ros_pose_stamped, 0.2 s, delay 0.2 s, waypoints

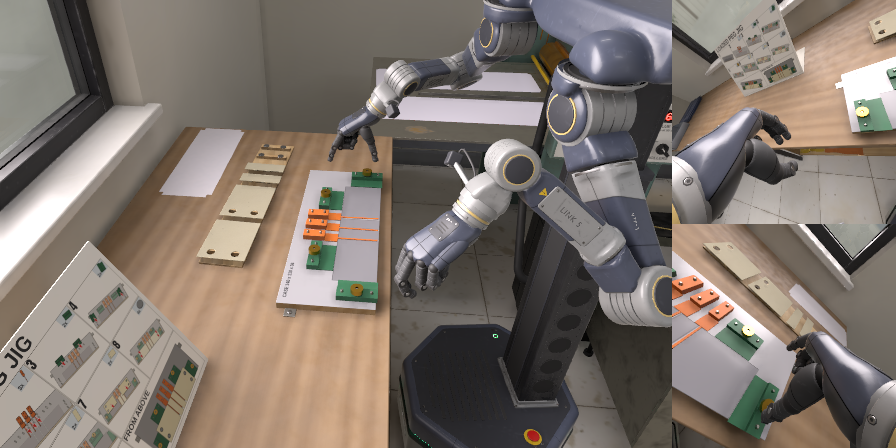R 418 -228 913, 0 1 -100, 100 -4 0, 71, tips 15 -12 123, 15 105 123, 6 44 74, -10 40 66, -21 39 60. L 341 340 997, 0 0 -100, -94 -34 0, 34, tips 15 -22 125, 24 -71 126, 6 -71 126, -10 -41 66, -21 -39 60. Base. Camera 512 952 1578, -4 -80 -60, -100 4 1
right_pose: {position: {x: 0.4177, y: -0.2278, z: 0.9128}, orientation: {x: -0.722, y: -0.692, z: -0.002, w: 0.003}}
right_gripper: {position: 0.0713}
right_thumb: {thumb_x: 0.0149, thumb_y: -0.0119, thumb_z: 0.1228}
right_index: {index_x: 0.0154, index_y: 0.1054, index_z: 0.1234}
right_middle: {middle_x: 0.0061, middle_y: 0.0435, middle_z: 0.0744}
right_ring: {ring_x: -0.0097, ring_y: 0.0400, ring_z: 0.0662}
right_little: {little_x: -0.0214, little_y: 0.0386, little_z: 0.0598}
left_pose: {position: {x: 0.3408, y: 0.3396, z: 0.9966}, orientation: {x: -0.819, y: 0.574, z: 0.003, w: 0.000}}
left_gripper: {position: 0.0341}
left_thumb: {thumb_x: 0.0151, thumb_y: -0.0222, thumb_z: 0.1247}
left_index: {index_x: 0.0240, index_y: -0.0712, index_z: 0.1258}
left_middle: {middle_x: 0.0059, middle_y: -0.0715, middle_z: 0.1256}
left_ring: {ring_x: -0.0096, ring_y: -0.0405, ring_z: 0.0656}
left_little: {little_x: -0.0214, little_y: -0.0389, little_z: 0.0598}
base: {forward: 0.0000, left: 0.0000, turn_left: 0.000}

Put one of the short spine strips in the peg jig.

right_pose: {position: {x: 0.4180, y: -0.2277, z: 0.9126}, orientation: {x: -0.721, y: -0.693, z: -0.002, w: 0.003}}
right_gripper: {position: 0.0711}
right_thumb: {thumb_x: 0.0150, thumb_y: -0.0118, thumb_z: 0.1229}
right_index: {index_x: 0.0153, index_y: 0.1056, index_z: 0.1233}
right_middle: {middle_x: 0.0061, middle_y: 0.0435, middle_z: 0.0743}
right_ring: {ring_x: -0.0098, ring_y: 0.0400, ring_z: 0.0660}
right_little: {little_x: -0.0210, little_y: 0.0391, little_z: 0.0594}
left_pose: {position: {x: 0.3411, y: 0.3397, z: 0.9964}, orientation: {x: -0.819, y: 0.574, z: 0.001, w: 0.003}}
left_gripper: {position: 0.0339}
left_thumb: {thumb_x: 0.0157, thumb_y: -0.0227, thumb_z: 0.1246}
left_index: {index_x: 0.0240, index_y: -0.0710, index_z: 0.1258}
left_middle: {middle_x: 0.0060, middle_y: -0.0714, middle_z: 0.1256}
left_ring: {ring_x: -0.0096, ring_y: -0.0406, ring_z: 0.0656}
left_little: {little_x: -0.0214, little_y: -0.0389, little_z: 0.0597}
base: {forward: 0.0257, left: -0.0536, turn_left: 0.216}
